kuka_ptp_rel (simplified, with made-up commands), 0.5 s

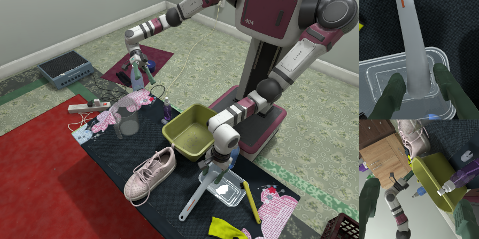R joints 8 51 63 120 -82 35, 404 -369 208, 37 85 -38, -73 1 -69, 100. L joints 33 -9 51 -9 -71 -161, 528 145 89, 22 1 -98, 6 -100 1, 40. Torso joints 455. Camera 893 315 864, -48 -45 -76, -68 73 0

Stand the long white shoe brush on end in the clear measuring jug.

L: PTP_REL {A1 0.03, A2 -0.04, A3 0.99, A4 0.04, A5 -1.24, A6 -0.18}
L: GRIP(0.0)
